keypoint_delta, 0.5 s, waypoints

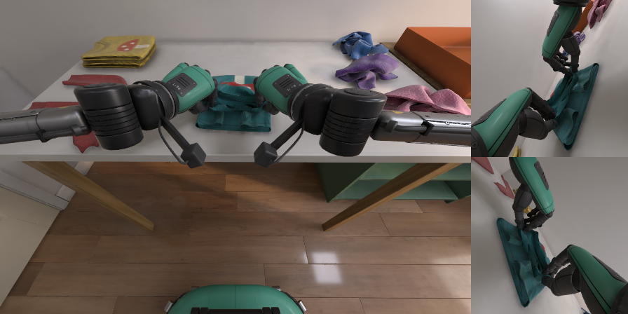R 68 243 333, 2 79 61, -55 -50 67, 0, tips 17 39 124, 22 53 127, 7 52 126, -13 47 122, -28 48 109. L -67 244 333, 1 79 61, -62 48 -62, 0, tips 16 -39 124, 23 -52 126, 6 -50 127, -12 -47 122, -28 -49 109. Base. Head 0 32. Camera 1083, 0 81 59, 100 0 0

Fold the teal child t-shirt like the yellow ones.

R501494503519526459482496510t497480500i498521499m497518498r499526501l500523501 L498494503480525461523495509t499520501i498478500m499479499r499473501l499477500 B500500500
